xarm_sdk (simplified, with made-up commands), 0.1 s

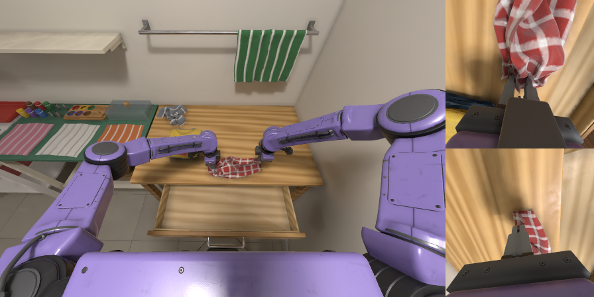R 528 -190 896, 20 0 -98, -98 0 -20, 2. L 526 52 838, 5 -5 -100, -100 0 -5, 23. Base. Head 0 54. Camera 123 0 1546, 58 0 -81, 0 -100 0
right.set_servo_cartesian([528.1, -189.9, 895.6, -168.3, 0.2, -90.2])
right.set_gripper_position(23)
left.set_servo_cartesian([526.4, 51.9, 838.3, -177.4, -3.1, -90.1])
left.set_gripper_position(208)
base.move(0.0, 0.0, 0.0)
head.move(0.0, 54.5)

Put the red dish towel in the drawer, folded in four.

right.set_servo_cartesian([528.0, -190.0, 895.6, -168.4, 0.2, -90.2])
right.set_gripper_position(11)
left.set_servo_cartesian([526.2, 55.5, 837.8, -177.4, -3.0, -90.1])
head.move(0.2, 54.4)
